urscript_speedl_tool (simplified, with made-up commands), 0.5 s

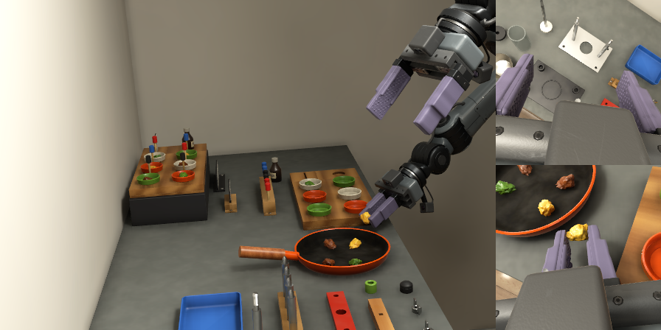R 227 637 1558, -75 48 -45, -52 0 86, 22. L 187 253 976, -63 71 -32, -45 0 90, 94. Base. Camera 673, -2 30 95, 100 7 0

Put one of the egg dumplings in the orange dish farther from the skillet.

right: speedl(in_tool([-0.018, -0.011, 0.006, -0.54, 0.68, 0.19]), a=5)
right: rq_move(196)
left: speedl(in_tool([0.000, 0.000, 0.000, 0.00, 0.00, 0.00]), a=5)
left: rq_move(0)
set_base([0.000, 0.000, 0.000])
